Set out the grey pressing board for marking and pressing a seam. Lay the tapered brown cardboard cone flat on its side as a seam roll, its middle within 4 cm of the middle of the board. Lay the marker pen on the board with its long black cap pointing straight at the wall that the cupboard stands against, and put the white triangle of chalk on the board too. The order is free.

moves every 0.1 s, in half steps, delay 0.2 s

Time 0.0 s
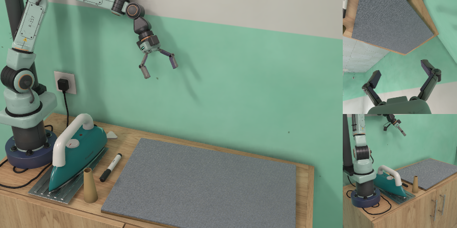C533 R496633518542576450579497562092e411576543

hold
R492512491498506500500
R479530478496514501473
R463554461494524501500
R448572446492532502500
R437586436492538502500
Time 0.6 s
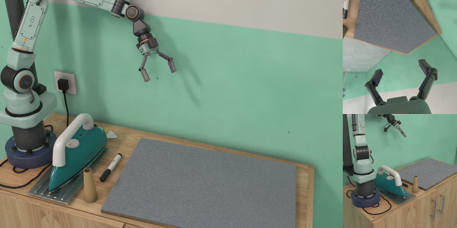C533 R495636516539576448581498558078e412576544

R428594430490544502500
R421596427490548502500
R417596428490550502500
R413594429492550500500
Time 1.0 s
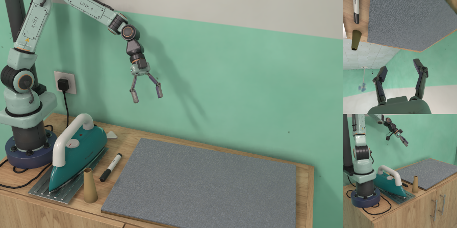C533 R484650506526573437592501539065e414578545

R410594431492548500500
R406592432494546499500
R406590434493544497500
R407588436495542497500
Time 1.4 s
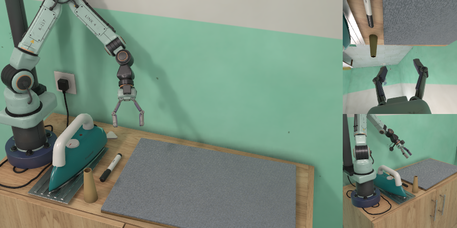C533 R470665494507570429599503513065e422583548

R409584440495538497500
R419574446497532497500
R433562455497526497500
R453542469500518498500
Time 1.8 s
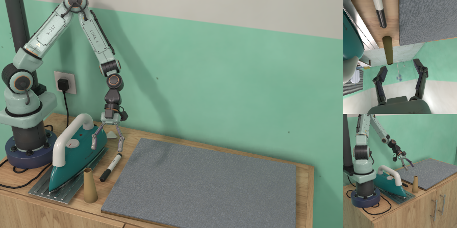C533 R455680483491567427599501489065e431590548

R474524483500510500500
R491508494
R498502498500502500500
hold
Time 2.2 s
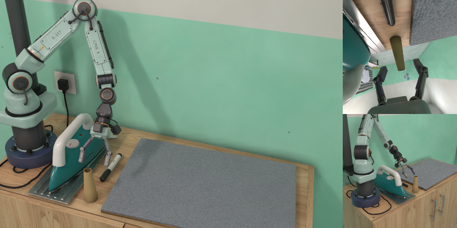C533 R447687478485567427598500479065e438595546

hold
R498512490
R495526478
R491540465
R490544461
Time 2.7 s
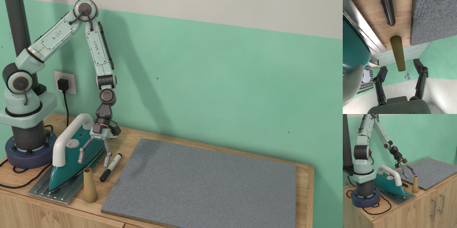C533 R447687478484567427598500479065e439596546

R490542463
R494534471
R495524478
R497516486
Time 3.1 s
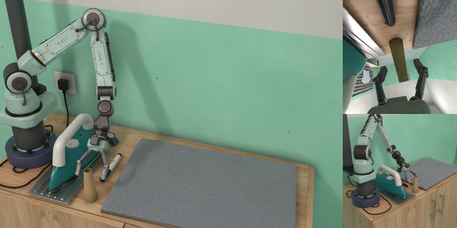C533 R446694472484567427598500479065e445602543

hold
hold
hold
R500500500500500500464
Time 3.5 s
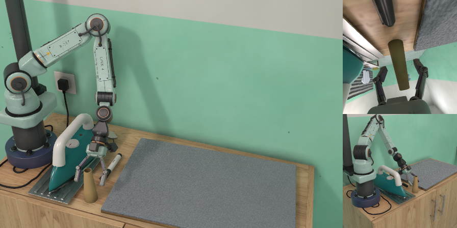C533 R445697470484567427598500479065e448606541

hold
hold
hold
hold
R500500500
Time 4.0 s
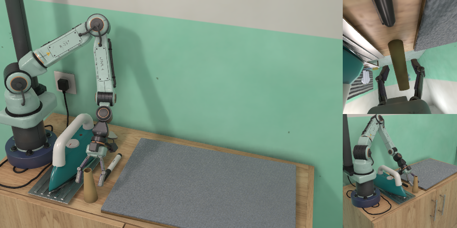C533 R445697470484567427598500479048e448606541

R500500500500500500495
hold
R500498500
R500492500
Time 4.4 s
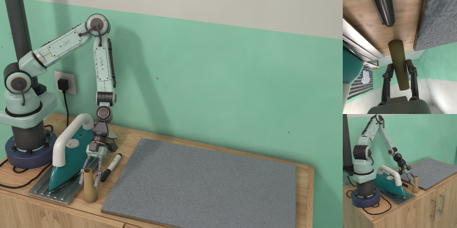C533 R445697470484567427598500479032e448606541

R500480500
R500462500e479468507
R500446500
R500444500
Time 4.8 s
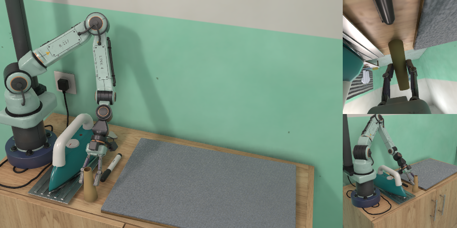C533 R445695470484567428598500479031e447605541

R500452500
R498470498
hold
R500496500
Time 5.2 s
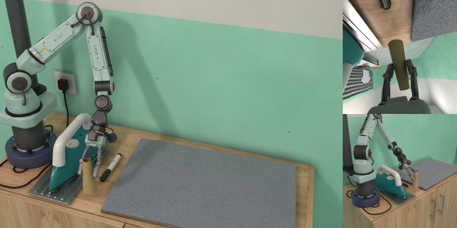C533 R445687470484567428598500479031e442598541

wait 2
R500500500
R504498499499500496500
R510496500497502488500
R520492500497506478500
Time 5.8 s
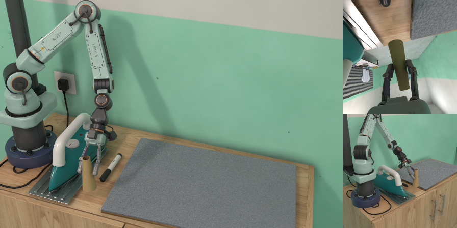C533 R445686470484567427598500479031e441596541

R529490500497508468500
R539490500498510462500
R545492499499510455500
R551498499500512453500
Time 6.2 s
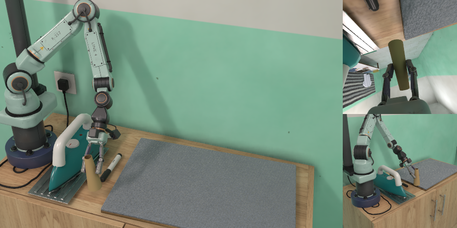C533 R448685469490567427596487476031e440595541

R555502500502512451500
R560506502504512450500
R562508501506512450500
R564510503508512451500
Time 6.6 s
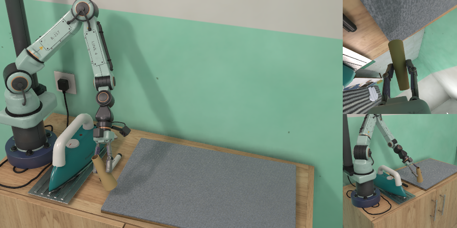C533 R456684469503568427588463470031e439594540

R566510502510512451500
R568512504512512452500
R571512505514512452500
R571514507517512454500
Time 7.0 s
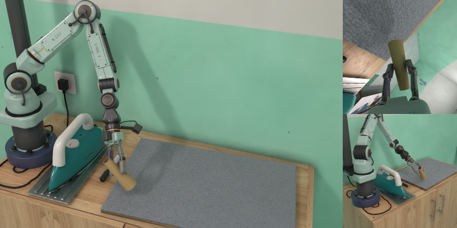C533 R467686470518568429572442462031e441595539

R572514509519512455500
R572514509521512457500
R572514509523512456500
R572516511526512458500
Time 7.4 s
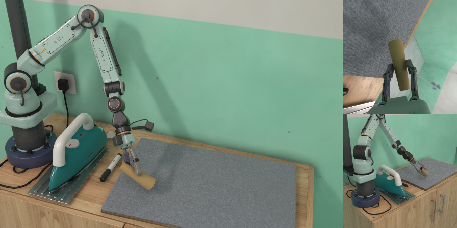C533 R479688471531568433551429451031e443598536

R572516511528512459500
R570514512530512461500
R570514512531512463500
R568514514533512462500
